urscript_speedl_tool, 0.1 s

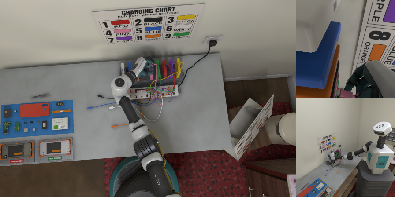R 22 1092 350, 86 51 9, 2 -20 98, 0, tips 14 36 105, 19 56 108, 7 45 62, -10 43 56, -22 42 51. Base. Camera 2091, -1 99 17, 100 1 0

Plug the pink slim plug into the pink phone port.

speedl(in_tool([0.004, -0.001, 0.006, 0.00, 0.00, 0.00]), a=5)
rq_move(255)
set_thumb([0.000, 0.000, 0.000])
set_index([0.000, 0.000, 0.000])
set_middle([0.000, 0.000, 0.000])
set_ring([0.000, 0.000, 0.000])
set_little([0.000, 0.000, 0.000])
set_base([0.000, 0.000, 0.00])
